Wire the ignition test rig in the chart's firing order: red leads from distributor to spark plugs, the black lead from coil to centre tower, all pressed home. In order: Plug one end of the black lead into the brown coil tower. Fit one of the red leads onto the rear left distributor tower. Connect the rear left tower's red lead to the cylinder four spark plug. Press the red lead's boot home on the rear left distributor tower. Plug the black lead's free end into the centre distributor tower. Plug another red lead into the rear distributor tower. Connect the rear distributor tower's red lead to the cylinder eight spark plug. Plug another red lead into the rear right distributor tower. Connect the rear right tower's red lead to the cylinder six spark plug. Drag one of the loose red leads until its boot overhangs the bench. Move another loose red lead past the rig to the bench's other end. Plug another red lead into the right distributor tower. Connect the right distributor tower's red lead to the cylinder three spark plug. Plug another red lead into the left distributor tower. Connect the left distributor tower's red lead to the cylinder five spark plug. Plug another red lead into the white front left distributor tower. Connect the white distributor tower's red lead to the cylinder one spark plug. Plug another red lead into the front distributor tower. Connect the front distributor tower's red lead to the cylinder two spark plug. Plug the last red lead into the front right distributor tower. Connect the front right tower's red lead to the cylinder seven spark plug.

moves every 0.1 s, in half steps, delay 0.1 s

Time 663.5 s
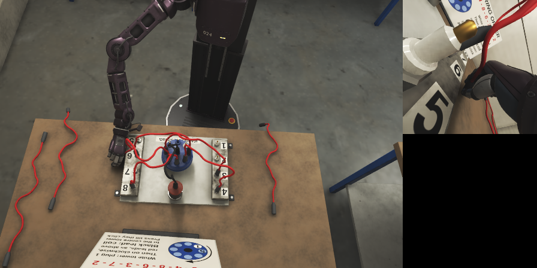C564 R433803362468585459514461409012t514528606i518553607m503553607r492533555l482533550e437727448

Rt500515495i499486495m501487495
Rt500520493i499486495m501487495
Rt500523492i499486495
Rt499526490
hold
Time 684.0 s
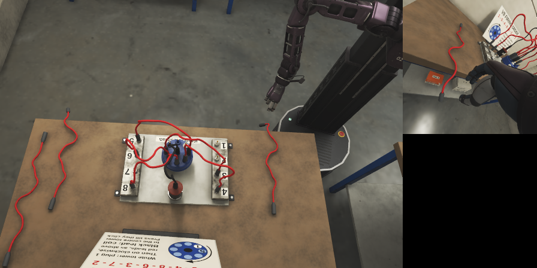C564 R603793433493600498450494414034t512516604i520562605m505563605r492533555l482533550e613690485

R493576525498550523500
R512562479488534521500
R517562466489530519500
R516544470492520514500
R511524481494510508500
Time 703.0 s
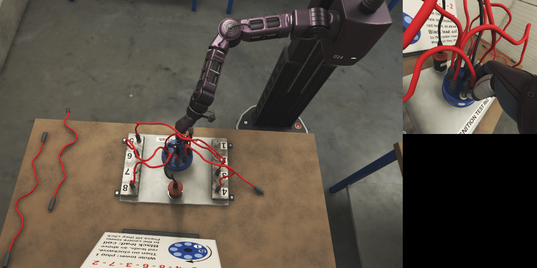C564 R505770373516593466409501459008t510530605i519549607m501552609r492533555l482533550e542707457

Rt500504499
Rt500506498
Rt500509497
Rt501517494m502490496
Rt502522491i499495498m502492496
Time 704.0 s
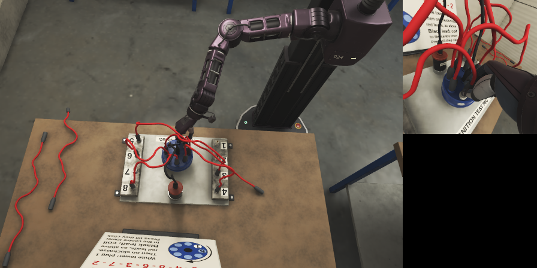C564 R505771373514594468409499459008t512530604i518549607m501552608r492533555l482533550e542707457

R504526500
R504528500
R504526500t498504500
Rt498506500
Rt499509500
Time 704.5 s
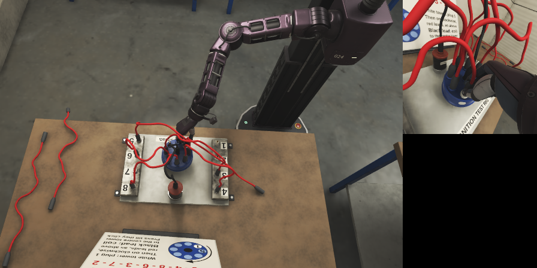C564 R505773373512594467409498459009t512528605i518548606m501551607r492533555l482533550e543711457

Rt500517497i499494498m502491497
Rt501523494i499496499
Rt501527490
R504512500
R503504499
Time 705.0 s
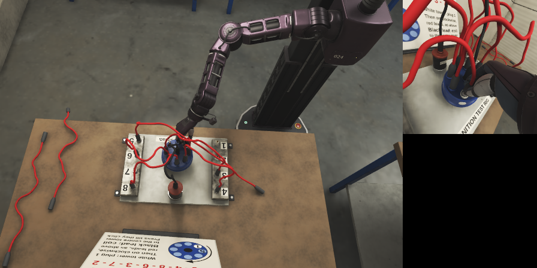C564 R505773373512594467409498459009t512529607i518549606m501551608r492533555l482533550e543711457

R501498498t497505497
R501494498t497506495
R501494498t497505495
Rt499511493
Rt501519492i499496499
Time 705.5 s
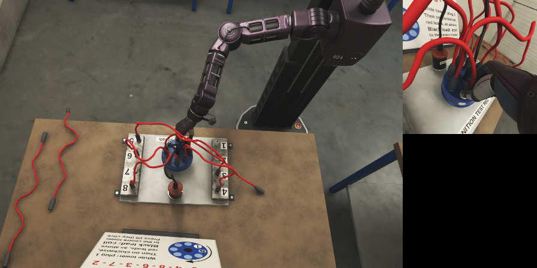C564 R505773373513594468409499459010t510526605i518547606m502550607r492533555l482533550e543710457

Rt502525492
hold
Rt501516495i500496499m501493497
R503498499t500503498i500498499m501497499
R499496506t500497499i500500499m500500499
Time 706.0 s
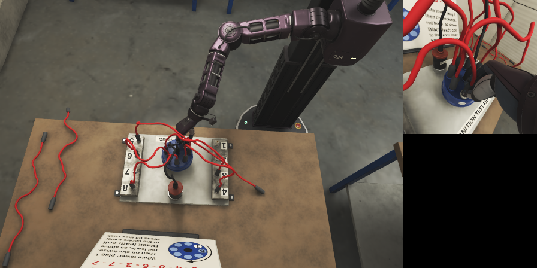C564 R505773373513594468409499459009t510529604i518549607m501552608r492533555l482533550e543710457

R491478529499500502500t500495499i499502499m500502499e486412498
R486458551t500494500i499506500m499505499e486334474
R488450571t502486500i499515498m501513498
R495456583t502491501i501513499m502510499
R495460588t502496501i502507499m503506499
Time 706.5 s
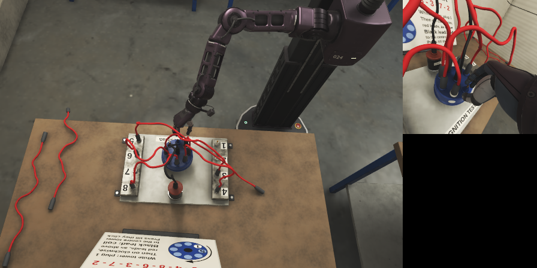C564 R503767381512594468409497458024t510520604i517556606m501557607r492533555l482533550e541686454

R496468582i502500500m503501499
R500478559m502499499
R503488532t501501500i501499500
R503496512503500499500
hold
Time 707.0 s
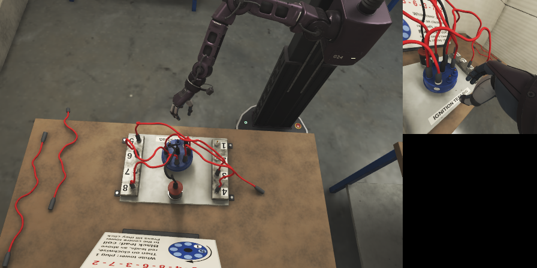C564 R501760397512594467409498459034t512516605i519563605m505563605r492533555l482533550e543673463

R501502498
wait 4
R502498501
hold
hold
hold
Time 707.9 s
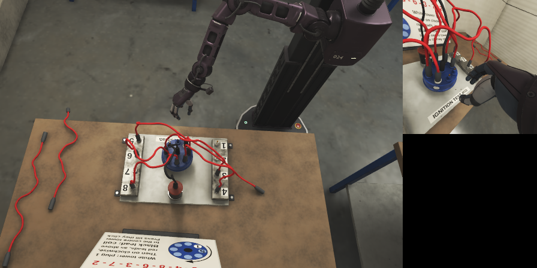C564 R501760397513594468409499459034t512516605i520562605m505563605r492533555l482533550e543673462

B500504500
B500516501
B500532502
R513492499 B499546502
B499552503
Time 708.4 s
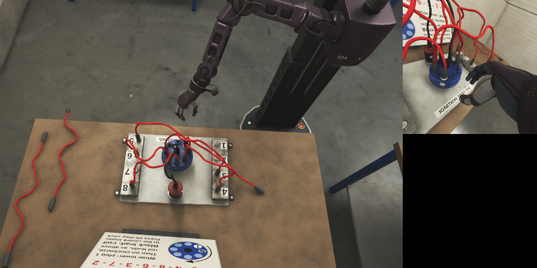C564 R512760396513594469409499459034t512516605i520562605m505563605r492533555l482533550e555672462

B499550503
B500541502
B500527501
hold
hold
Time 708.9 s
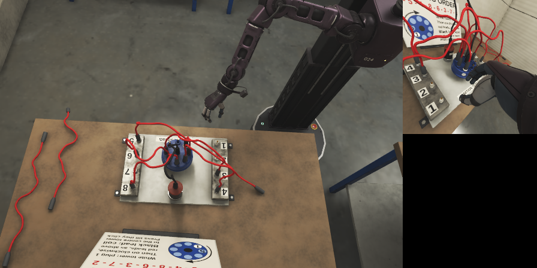C564 R533759395513594469409498458034t512516605i520562605m505563605r492533555l482533550e572673460

hold
hold
hold
hold
hold
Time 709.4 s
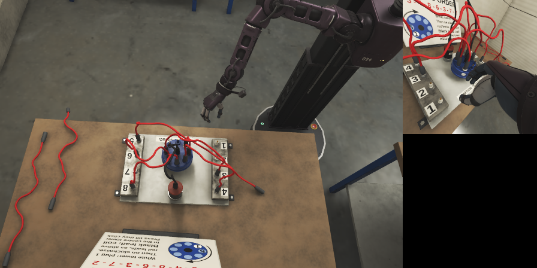C564 R532760395513594469409498458034t512516605i520562605m505563605r492533555l482533550e572673461

hold
hold
hold
hold
R507498543501494503500
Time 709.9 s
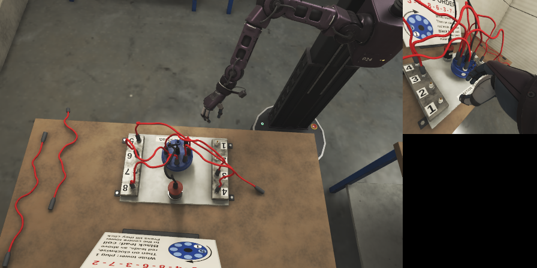C564 R531760395513594469409499458034t512516605i520562605m505563605r492533555l482533550e572673461

R518502583505490504500
R553512581505488504500
R589522551506486505500
R612528515506484505500
R614530495506484505500
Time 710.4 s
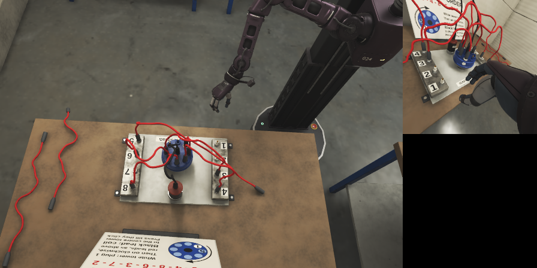C564 R543762410512596473414496450034t512516605i520562605m505563605r492533555l482533550e574673475

R616532482506482505500
R615532473508482506500
R607528458507482508500
R601526442506480507500
R585524424506480507500
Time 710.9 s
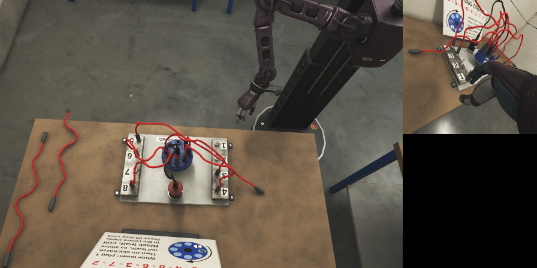C564 R570770404509597480422495437034t512516605i520562605m505563605r492533555l482533550e572679473

R570520409506480507500
R551516396507480508500
R537512389506482507500
R522508383506482507500
R512504380505482509500
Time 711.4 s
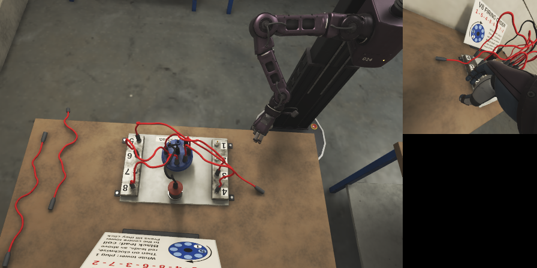C564 R584775380507599487434494425034t512516605i520562605m505563605r492533555l482533550e570695457

R505504382505482509500
R503506383503482508500
R501510382503482508500
R499516385503484508500
R499534396503484508500
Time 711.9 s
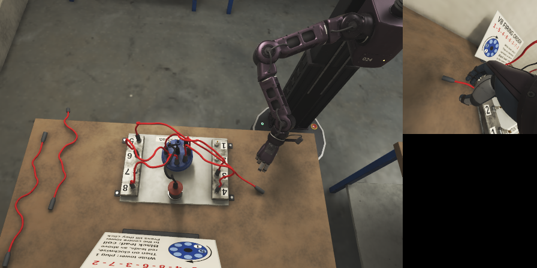C564 R585778348502600493449494414034t512516605i520562605m505563605r492533555l482533550e578712432

R498554411500486509500
R501568445499488508500
R501570478499490506500e533532467
R499550497
R498524504
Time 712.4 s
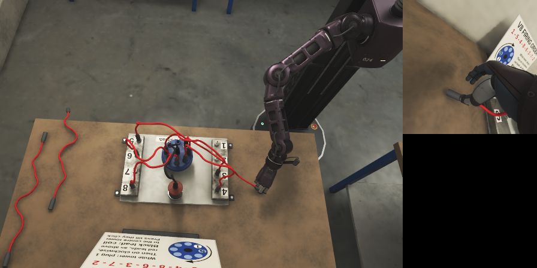C564 R585792335498600494458493410034t512516605i520562605m505563605r492533555l482533550e588721420

R499508502499500502500
hold
hold
R501500503
hold
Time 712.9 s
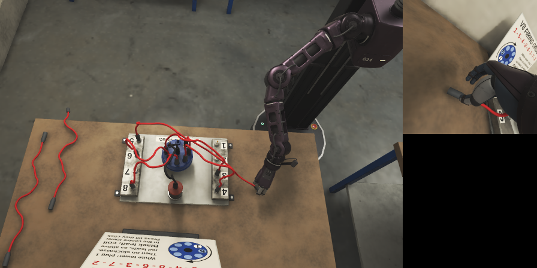C564 R585794335497600494458493410034t512516605i520562605m505563605r492533555l482533550e588722419

hold
hold
R502498501
hold
R502496501
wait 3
R505516502
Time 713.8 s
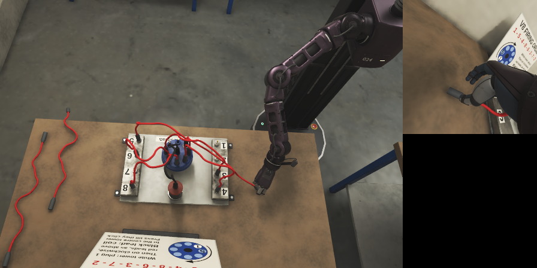C564 R585793335497600494458493410034t512516605i520562605m505563605r492533555l482533550e588722420

R507534503
R509540504
R506534501
R504526502
R502520501
